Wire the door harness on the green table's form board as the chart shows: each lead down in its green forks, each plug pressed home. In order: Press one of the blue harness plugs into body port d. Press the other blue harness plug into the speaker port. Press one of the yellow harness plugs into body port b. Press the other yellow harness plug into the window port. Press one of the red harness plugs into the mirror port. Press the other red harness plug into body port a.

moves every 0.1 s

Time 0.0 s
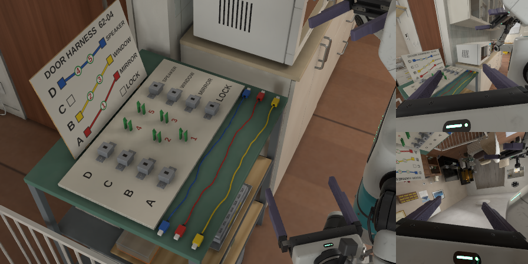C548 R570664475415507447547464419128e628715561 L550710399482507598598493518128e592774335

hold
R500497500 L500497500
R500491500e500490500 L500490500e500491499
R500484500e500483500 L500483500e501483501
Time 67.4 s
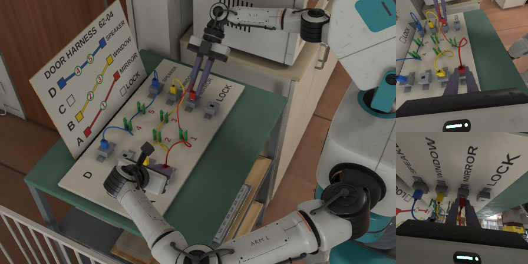C548 R491770531467570436589501455019e582714546 L473771455531570565589501455019e497715353

R500514501
hold
hold
R500507501 L500508500
R500504501 L500505500
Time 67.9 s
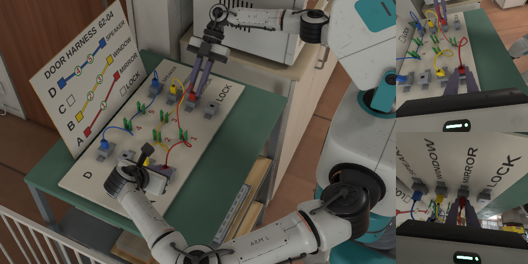C548 R491771531468570436589501455019e581714546 L473771455532570564589501455019e497715353

R500501501 L500502500
R500499501 L500499500
R500498501
hold
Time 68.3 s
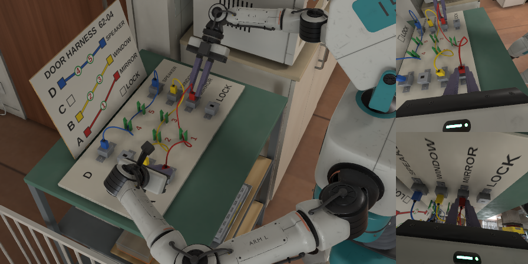C548 R491771531468571437589500455019e582714546 L473771455532571563589501455019e496715353

hold
hold
R500501501 L500501499
R500503500500500500513 L500504500500500500513
hold
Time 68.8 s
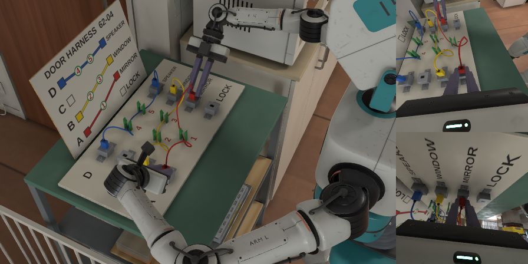C548 R491771531468571437589500455019e581714546 L473771455531570564589501455019e497715353

hold
R500503500
hold
hold
R500499500
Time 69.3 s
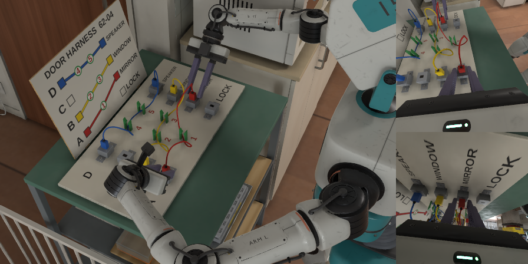C548 R491772531469571437589500455032e581714546 L473772455532571563589500455032e496715353

R500498502502500499500 L499498498498500501500
R502495504504500498500 L498495496495500502500
R504491506508500496500 L496491493492500504500
R506489510511500495500 L496488491490500506500
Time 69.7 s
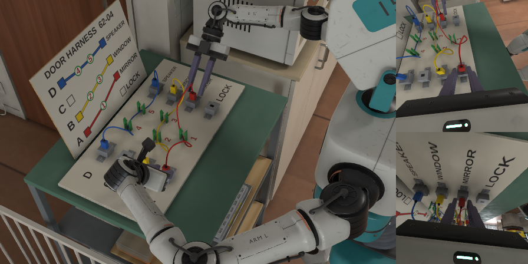C548 R492770533471576442589500455032e582711547 L472770453529576558589500455032e496712353

R507487511513500493500e502475502 L496486488490499508500
R509488512515500492500e500474500 L497485487491499511500
R509489511516500493500e503477501 L500485486494499514500
R510493511515501494500e503480502 L502486487498499515500
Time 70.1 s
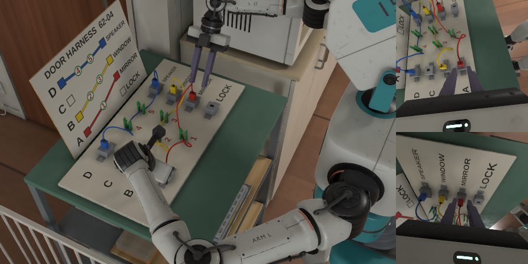C548 R495765537478588457589500455032e583700548 L471765449517585549589507456032e497705349

R510495510515501494500e502481500 L504487487502498516500
R510496509515500494500e501481498 L505487487504498518500
R510496508515500494500e501482497 L506487487504499518500
R511496508515501494500e500484497 L506486488504499518500
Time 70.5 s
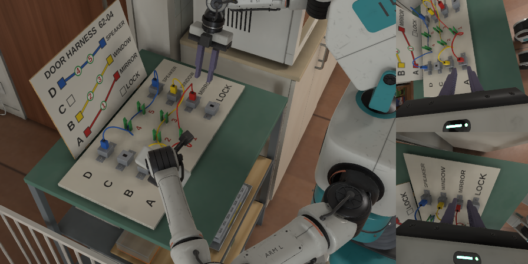C548 R500763542487597482589504455032e584692548 L473758442490585552584535459032e504703336

R511496508514501495500 L506487489504499517500
R511496507514500495500 L506487489504499517500
R512494505514501498500 L505487490504499515500
R513493502514501501500 L504490491503499512500
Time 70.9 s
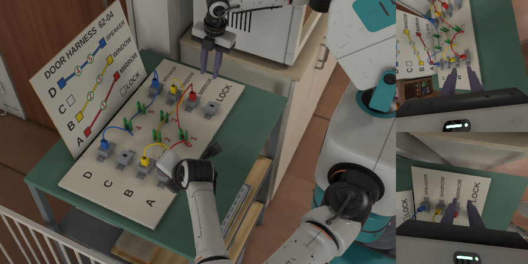C548 R505761545492600504589508455032e585686547 L475752437468576557573558463032e513702326

R515491499513501505500 L503493494502499508500
R516490495512502509500 L502496497501500504500
R518488492511502512500
R519488490511501514500 L501500500500500500500
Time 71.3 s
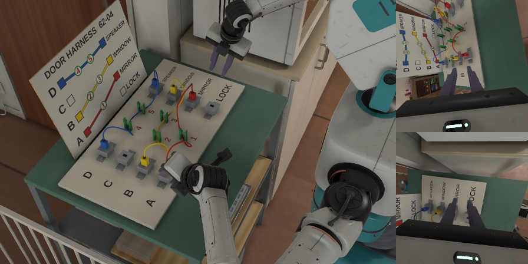C548 R511757544483596521586525456032e596679551 L476750435462572558568564465032e516703322

R519487489511501514500
R518487488510501514500
R516489490509501513500
R514491492507501510500
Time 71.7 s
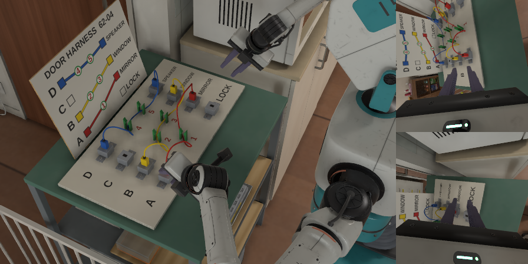C548 R520751539460584538575553462032e607675554 L476750435462572558568564465032e516703322

R510493493505501507500
R507495495504500505500e504496499
hold
hold
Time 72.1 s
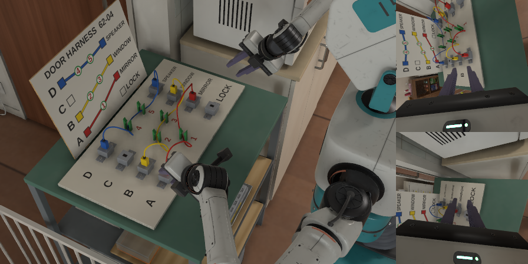C548 R523748537453577543570562465032e609674554 L476750435462572558568564465032e516703323

R500500500
R500500500
hold
hold
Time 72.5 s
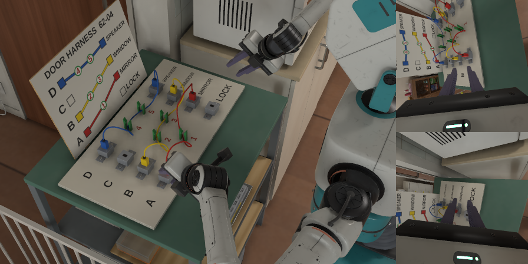C548 R523748537454578543571561465032e609674554 L476750435462572558568564465032e516703323

hold
hold
hold
hold
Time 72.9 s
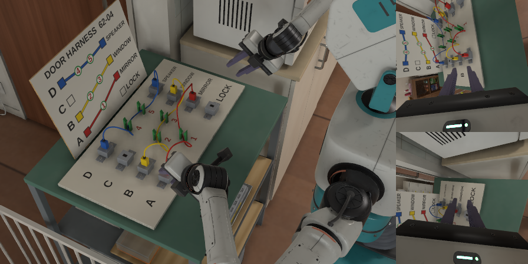C548 R523748537454578543571561465032e609674554 L476750435462572558568564465032e516703323

done
